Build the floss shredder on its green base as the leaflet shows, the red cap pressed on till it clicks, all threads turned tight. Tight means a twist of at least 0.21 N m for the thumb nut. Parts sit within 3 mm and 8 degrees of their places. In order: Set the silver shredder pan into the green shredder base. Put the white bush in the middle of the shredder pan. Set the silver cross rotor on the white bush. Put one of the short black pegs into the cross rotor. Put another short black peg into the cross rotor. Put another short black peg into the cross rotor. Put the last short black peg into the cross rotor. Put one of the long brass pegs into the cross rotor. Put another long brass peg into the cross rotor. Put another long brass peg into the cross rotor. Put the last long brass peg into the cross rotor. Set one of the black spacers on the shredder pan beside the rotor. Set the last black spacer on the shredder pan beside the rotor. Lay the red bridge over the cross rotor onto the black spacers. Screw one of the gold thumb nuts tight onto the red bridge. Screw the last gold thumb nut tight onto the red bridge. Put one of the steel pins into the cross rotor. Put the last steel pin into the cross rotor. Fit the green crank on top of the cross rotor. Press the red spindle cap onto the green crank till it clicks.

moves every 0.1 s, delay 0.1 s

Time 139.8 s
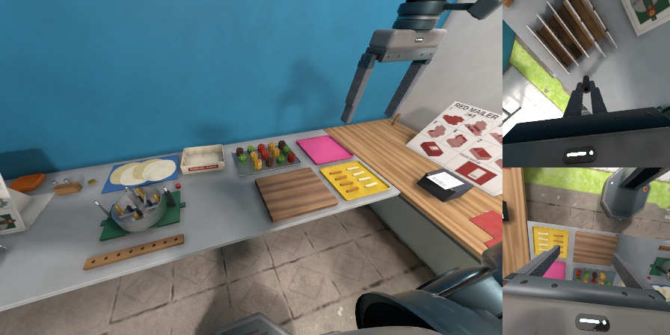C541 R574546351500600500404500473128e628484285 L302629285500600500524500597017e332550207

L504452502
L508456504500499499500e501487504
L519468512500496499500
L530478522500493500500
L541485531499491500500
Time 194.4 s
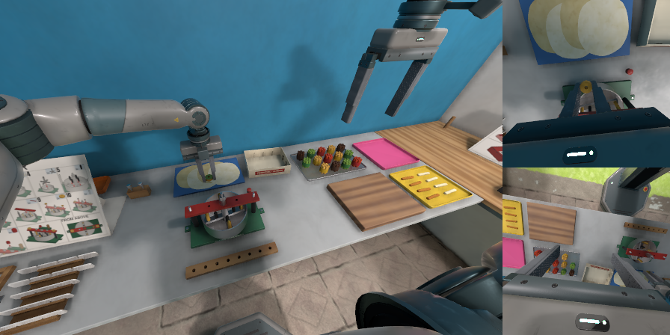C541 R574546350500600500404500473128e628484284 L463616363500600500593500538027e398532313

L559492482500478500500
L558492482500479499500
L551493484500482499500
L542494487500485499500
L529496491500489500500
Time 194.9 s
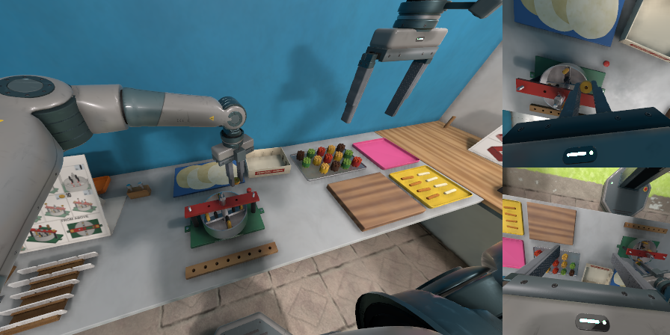C541 R574546350500600500404500473128e627484284 L489612356500600500576500565027e416528318

L517498494500493500500
L507499496
L502500498500499499500
hold
hold
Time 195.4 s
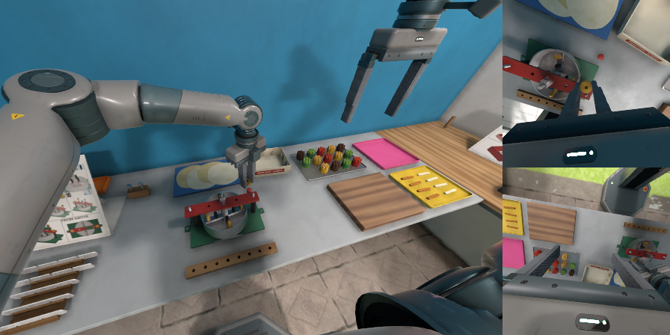C541 R574546350500600500404500473128e628484284 L495611354500600500570500571027e420527318

hold
hold
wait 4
L503500493
L507500487
L512500480
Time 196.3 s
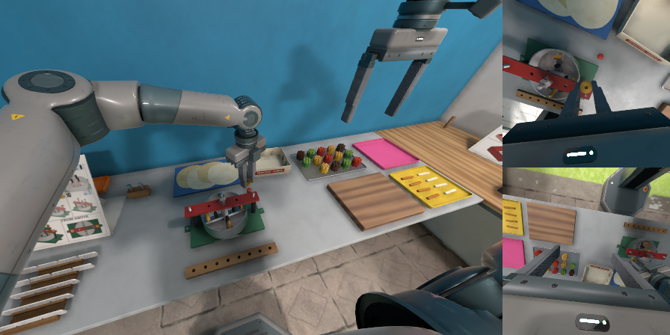C541 R574546350500600500404500473128e628484284 L495612354500600500570500571027e420527318

L514501478
L511504482
L506508489
L501511496
L499512498
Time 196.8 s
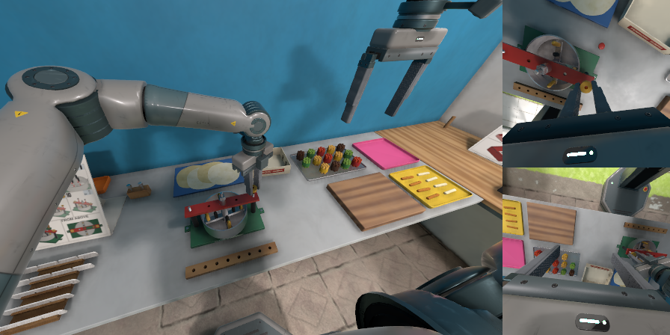C541 R574546350500600500404500473128e627484285 L500613347500600500571500571027e422526319

L499511499
L499509499
hold
hold
hold
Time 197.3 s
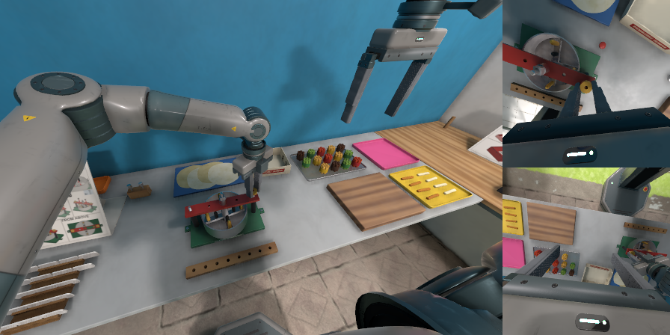C541 R574546350500600500404500473128e628484285 L501616347500600500570500571027e422528319

L499504499
L499502499
L499502500
L498502501
L500502501
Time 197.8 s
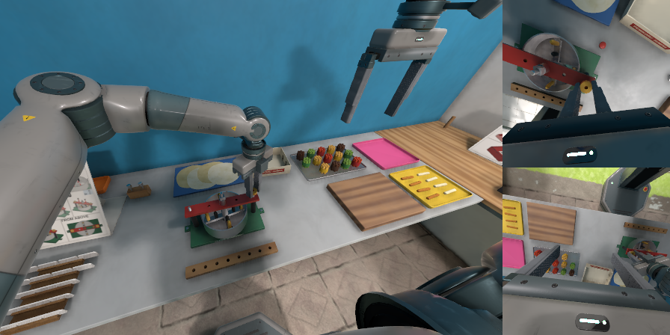C541 R574546350500600500404500473128e627484285 L500615347500600500571500571027e422528319

L501502500
L502502498
L502502496
L500502495
L497501496
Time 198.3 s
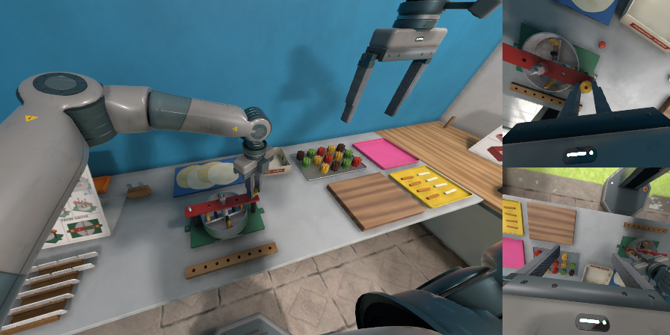C541 R574546350500600500404500473128e628484284 L501616346500600500570500571027e423528319

L496500497
L496500499
L497500500
L498500501
L499500500
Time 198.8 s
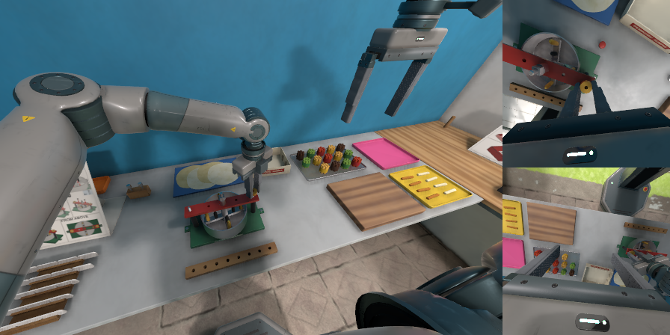C541 R574546350500600500404500473128e627484284 L500616346501600500571500571027e422528319

L500500500
L500500498
hold
L499500497
L498500497
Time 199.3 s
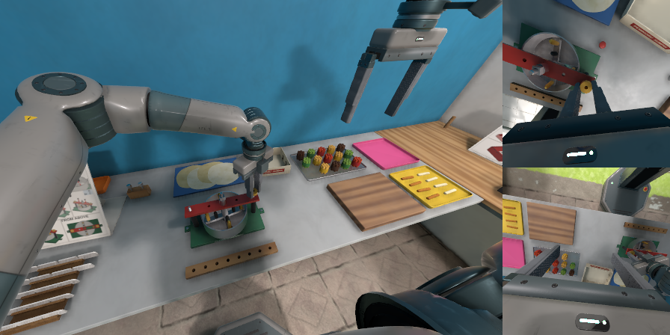C541 R574546350500600500404500473128e628484284 L501616346500600500570500571027e423528319

L497500498
L497500499
L498502499
L499504499
hold
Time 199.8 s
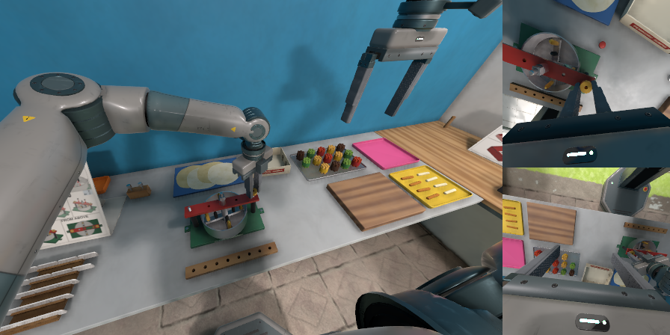C541 R574546350500600500404500473128e627484284 L500616346501600500570500571027e422529319

hold
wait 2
L499503498
L499506498
L499507499
L499506499500504500500
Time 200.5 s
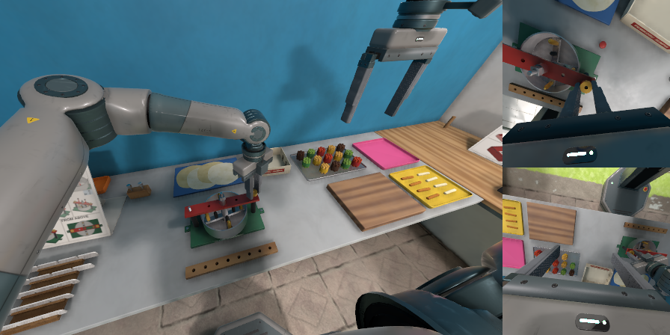C541 R574546350500600500404500473128e627484284 L501618346500600500570500571027e422529319

L498504499500523501500e501503501
L498502499500544501500e500505501
L498502499500559501500
L498502499500564500500
L498502499500565500500
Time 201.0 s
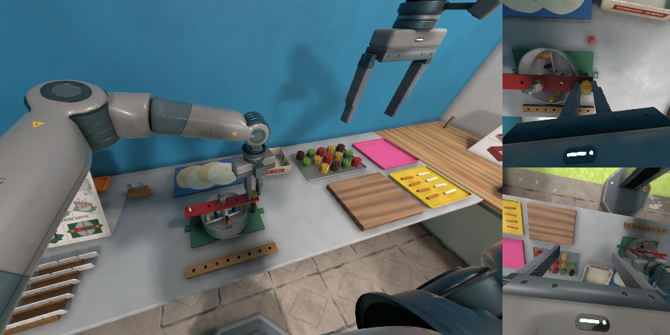C541 R574546350500600500404500473128e627484285 L501619346500600500597500525027e422533320

L499502499500565500500
L499502499500565500500
L499502499501566500500
L499502499501566500500
L499502499500566500500
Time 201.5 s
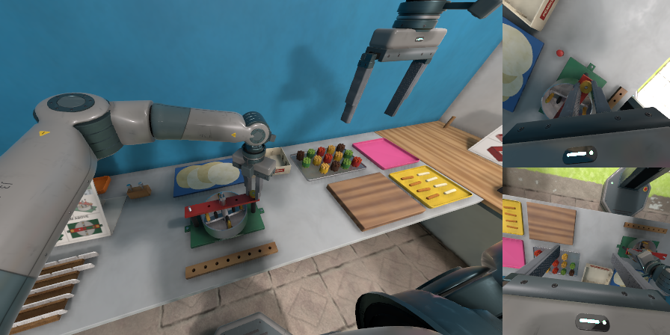C541 R574546350500600500404500473128e628484285 L500619346500600500579500439027e421537320

L499502499500566500500e501506501
L500502498500566500500
L500502498500565500500
L500502498500565500500
L500502498500566500500
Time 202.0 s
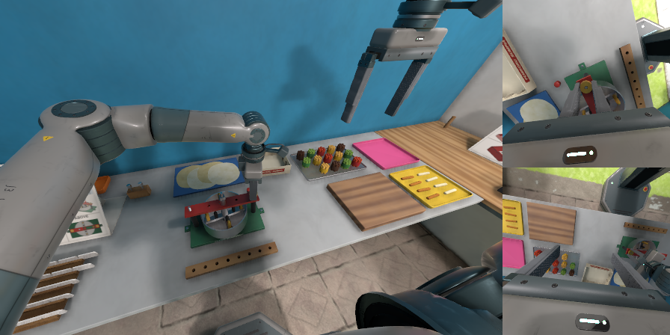C541 R574546350500600500404500473128e627484284 L500619347500600500489500401027e420540321

L500502498500566500500
L500502497500566500500
L500502497500566500500
L499502497500566500500
L499502497500566500500e499503500
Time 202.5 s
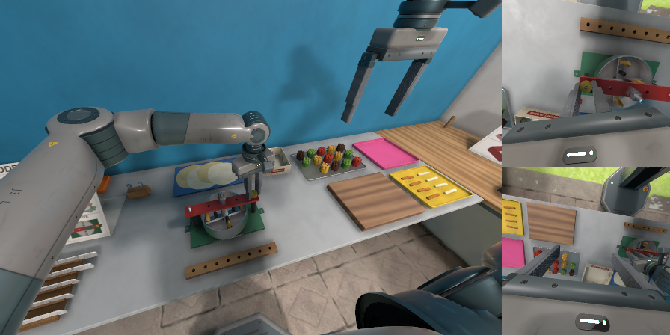C541 R574546350500600500404500473128e627484284 L500619347500600500406500467027e420544321

L499501497500566500500
L499501497500565500500
L499501497500565500500
L499501497500562500500
L498501497500543500500
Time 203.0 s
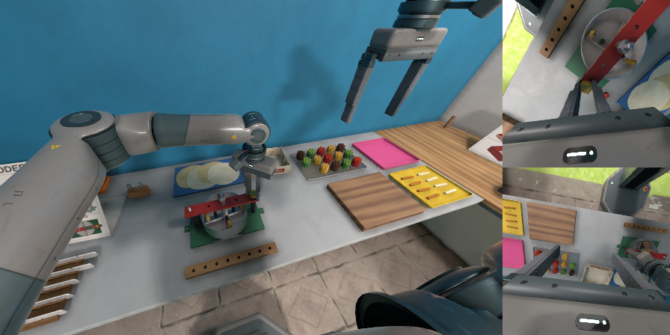C541 R574546350500600500404500473128e627484284 L501619347500600500422500562027e420546321

L498501497500522500500
hold
hold
hold
L498501497500500500513
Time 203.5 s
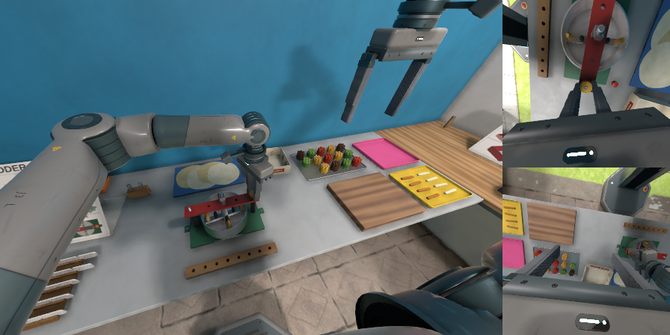C541 R574546350500600500404500473128e627484284 L501619347500600500443500582027e419546321

hold
hold
hold
L500501499
L500502499
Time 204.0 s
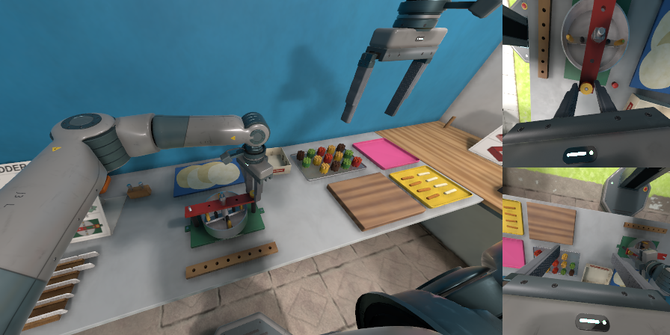C541 R574546350500600500404500473128e628484284 L500619346500600500443500582040e419546321

L500504499500497500500
L499503499500478500500
L499502499500457500500
L499500499500443500500
L500500499500439500500e502494500
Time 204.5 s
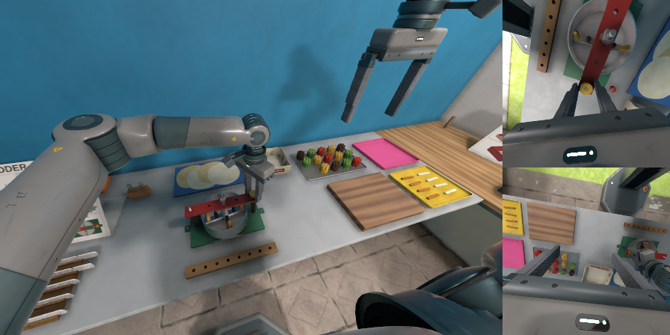C541 R574546350500600500404500473128e628484284 L500620346500600500425500566040e420546321

L500500499501438500500
L500500498501438500500
L499501498500437499500
L499501499500437499500
L499500499500437499500
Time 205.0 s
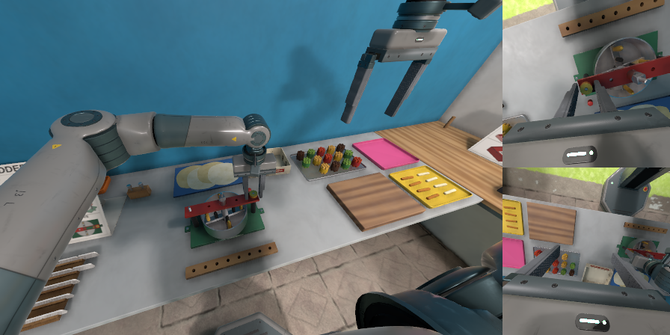C541 R574546350500600500404500473128e628484284 L501620346500600500403500476040e420544321

L499500499500438500500e503493500
L499500499500438500500
L500500499500437500500
L500501498501437500500
L499501498501437500500
